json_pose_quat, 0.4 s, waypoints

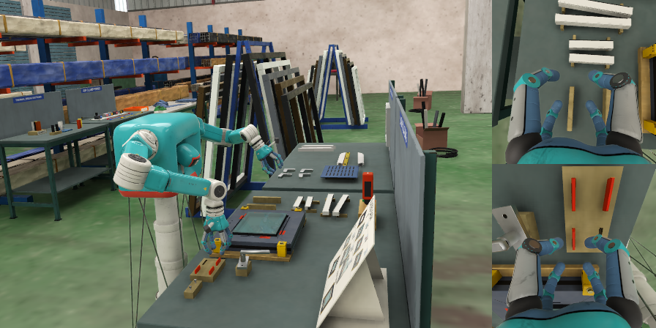R 337 -389 70, 0 0 -100, -66 75 0, 46, tips 0 -30 123, 30 0 123, 0 30 123, -30 0 123. L 441 339 177, 58 -1 -81, 57 -70 42, 60, tips 0 37 123, 37 0 123, 0 -36 123, -37 0 123. Base. Camera 772 -1847 712, -21 95 -22, 98 20 -5
{"right": {"position": [0.337, -0.389, 0.070], "rotation": [0.001, -0.354, 0.935, 0.002], "gripper": 0.046, "thumb": [0.000, -0.030, 0.123], "index": [0.030, 0.000, 0.123], "middle": [0.000, 0.030, 0.123], "ring": [-0.030, 0.000, 0.123]}, "left": {"position": [0.441, 0.339, 0.177], "rotation": [0.123, 0.879, 0.366, 0.280], "gripper": 0.060, "thumb": [0.000, 0.037, 0.123], "index": [0.037, 0.000, 0.123], "middle": [0.000, -0.036, 0.123], "ring": [-0.037, 0.000, 0.123]}, "base": [0.000, 0.000, 0.000]}

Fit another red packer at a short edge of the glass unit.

{"right": {"position": [0.337, -0.390, 0.057], "rotation": [-0.001, -0.354, 0.935, 0.003]}, "left": {"position": [0.442, 0.339, 0.177], "middle": [0.000, -0.037, 0.123]}}
